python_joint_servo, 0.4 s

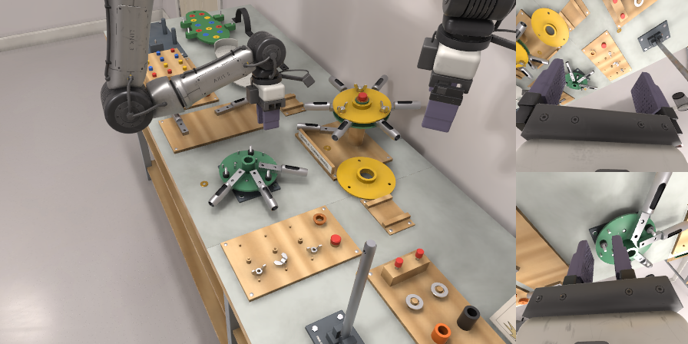R joints -6 20 -62 127 -7 -108 -2, 184 -65 115, 16 -11 -98, 88 -44 19, 29. L joints 73 -10 -65 57 60 -103 80, 579 -120 375, 0 0 -100, 36 -93 0, 94. Torso joints 506. Base. Camera 755 -727 756, -49 54 -68, 74 68 0
right.servo_j([-0.100, 0.348, -1.084, 2.212, -0.130, -1.884, -0.030])
right.gripper.move(0.029)
left.servo_j([1.279, -0.170, -1.135, 0.991, 1.054, -1.790, 1.401])
left.gripper.move(0.094)
torso.move(0.506)
base.move(0.000, 0.000, 0.000)

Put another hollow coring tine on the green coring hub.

right.servo_j([-0.178, -0.018, -1.145, 1.891, -0.488, -1.950, 0.300])
left.servo_j([1.279, -0.172, -1.135, 0.989, 1.053, -1.788, 1.400])
